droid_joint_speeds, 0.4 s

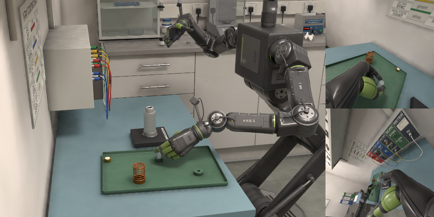R joints -4 65 33 133 114 -53 81, 354 -202 1145, -1 100 -6, 96 -1 -27, 96, tips 15 -12 123, 21 106 124, 4 106 125, -13 107 122, -28 104 102. L joints 27 57 -37 98 21 -34 112, 603 323 854, 59 -58 -57, -71 -71 -1, 6, tips 15 -32 125, 15 -63 126, 6 -44 74, -10 -40 66, -22 -39 60. Torso joints 362. Base. Camera 987 1615 1519, -27 -89 -36, -96 29 0

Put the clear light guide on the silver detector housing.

[0.00, 0.00, 0.00, 0.00, 0.00, 0.00, 0.00, 0.00, 0.000, 0.000, 0.000, 0.000, 0.000, 0.000, 0.000, 0.000, 0.000, 0.000, 0.000, 0.000, 0.000, 0.000, 0.000, 0.00, 0.00, 0.00, 0.00, 0.00, 0.00, 0.00, 1.00, 0.003, -0.016, -0.006, 0.004, 0.015, -0.006, 0.000, 0.000, -0.005, 0.000, 0.001, -0.003, 0.001, 0.000, -0.002, 0.000, 0.000, 0.000, 0.000]
